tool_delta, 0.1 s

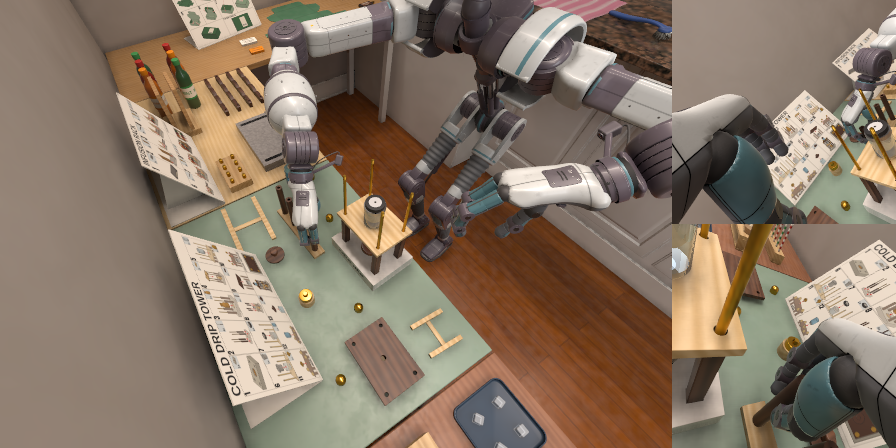R -99 766 507, 0 100 0, -7 0 -100, 9, tips 21 44 153, 34 75 155, 8 70 154. L 240 467 320, -34 94 -1, 94 34 1, 69, tips 21 -13 153, 29 -102 155, 5 -103 155. Base. Camera 861, -3 82 58, 100 4 0

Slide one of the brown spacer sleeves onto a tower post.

R500500483500500500491t502510497i499492498m500499500 L500500500500500500501t500500500i500500500m500500500 B500500500
